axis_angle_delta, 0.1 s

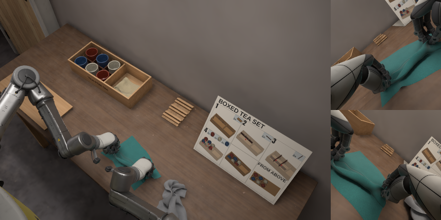R 548 -117 29, 5 0 -100, 100 7 5, 0, tips 18 45 133, 25 61 135, 6 60 135, -11 56 131. L 535 67 23, 1 0 -100, -100 8 -1, 0, tips 18 -46 132, 25 -59 135, 7 -58 135, -11 -54 131. Base. Camera 230 -558 1300, 41 38 -83, 66 -75 -2

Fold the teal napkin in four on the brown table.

right position: 0.0 0.0 -0.3; rotation: 0.90 -0.02 0.44 0.1; thumb: 0.1 1.1 -0.4; index: -0.1 -0.8 -0.3; middle: 0.0 -0.4 -0.1; ring: 0.0 0.0 0.0
left position: 0.0 0.0 -0.6; gripper: 0.0; thumb: 0.0 -0.8 -0.3; index: -0.2 0.6 -0.2; middle: 0.0 0.2 -0.1; ring: 0.0 0.0 0.0
base: 0.0 0.0 0.0
